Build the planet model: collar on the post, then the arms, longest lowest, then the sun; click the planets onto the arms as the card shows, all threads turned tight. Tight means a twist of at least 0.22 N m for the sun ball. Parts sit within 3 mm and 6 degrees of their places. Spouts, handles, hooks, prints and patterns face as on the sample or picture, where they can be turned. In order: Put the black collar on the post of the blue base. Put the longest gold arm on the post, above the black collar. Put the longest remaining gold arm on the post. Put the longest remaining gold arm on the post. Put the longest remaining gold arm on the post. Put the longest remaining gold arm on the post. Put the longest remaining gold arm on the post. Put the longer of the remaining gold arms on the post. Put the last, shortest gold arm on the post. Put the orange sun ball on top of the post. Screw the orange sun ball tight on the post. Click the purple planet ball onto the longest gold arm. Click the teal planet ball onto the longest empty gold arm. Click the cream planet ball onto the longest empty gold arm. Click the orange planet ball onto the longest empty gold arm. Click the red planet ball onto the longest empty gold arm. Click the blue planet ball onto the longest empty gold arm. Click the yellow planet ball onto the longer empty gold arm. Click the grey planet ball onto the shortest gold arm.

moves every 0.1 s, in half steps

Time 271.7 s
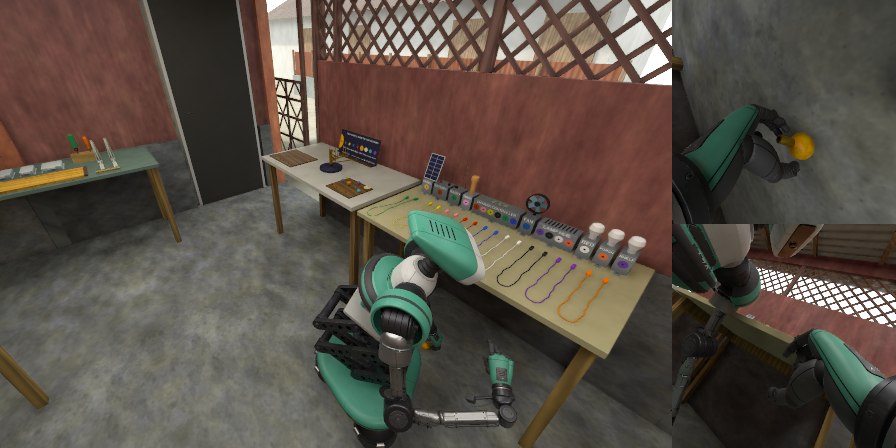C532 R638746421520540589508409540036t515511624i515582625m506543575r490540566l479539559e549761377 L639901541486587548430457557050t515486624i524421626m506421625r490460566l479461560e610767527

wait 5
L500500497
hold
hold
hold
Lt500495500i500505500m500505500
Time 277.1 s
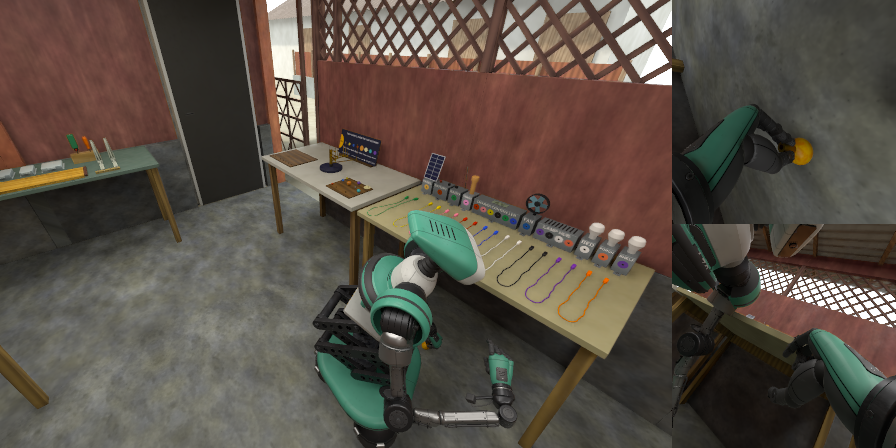C532 R638746421520540589508409540036t515511624i515582625m506543575r490540566l479539559e549761377 L638900539487587547430458558005t514468625i524450626m506445625r490457556l478458550e606767527

L490490502503500500500e453504495
L487494497e461504491
L485496493t504483495i497508497m499506497e469502490
L485498490t503481493i496510496m499507496e475502490
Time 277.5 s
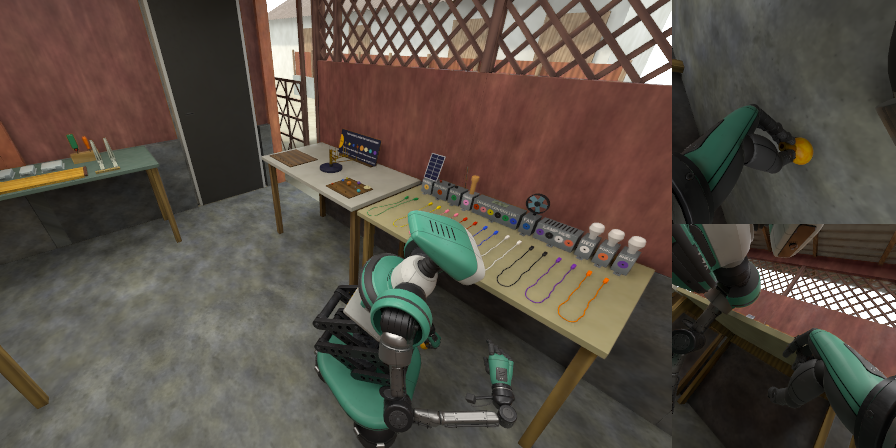C532 R638746421520540589508409540036t515511624i515582625m506543575r490540566l479539559e549761377 L635899538486587548430457557006t516467625i525448626m507445625r490457556l478458550e598768526

L486498489t503479493i496511496
L486498489t504477492i496511496m499508496
L486498489
L491498492
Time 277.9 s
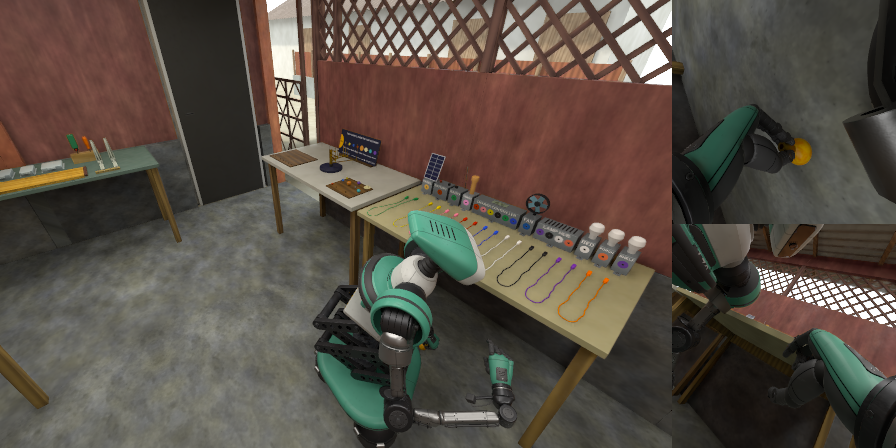C532 R638746421520540589508409540036t515511624i515582625m506543575r490540566l479539559e549761377 L633899536486587548430457557005t515467625i524448626m505446625r490457556l478458550e594768524

hold
hold
hold
B499499500
B497493500
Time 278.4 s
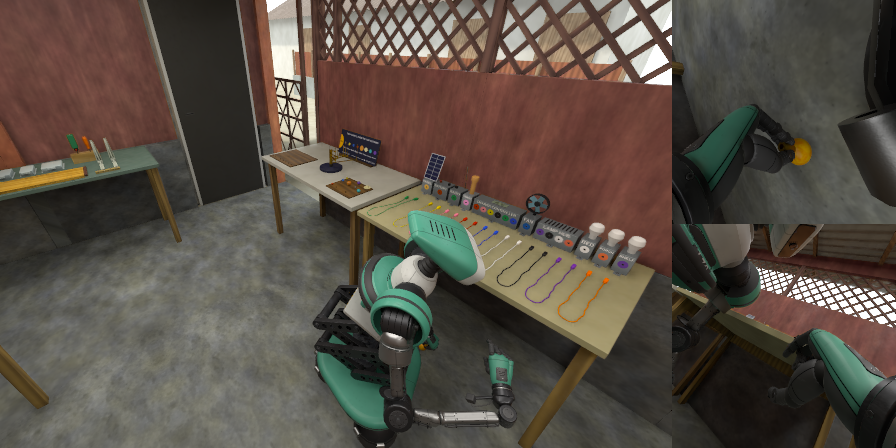C532 R638746421520540589508409540036t515511624i515582625m506543575r490540566l479539559e548761377 L632899536486587548430457557005t515467625i523448626m505446625r490457556l478458550e593768523

B493483500
Lt503478492m500507497 B488473500
B483464500
B480457500
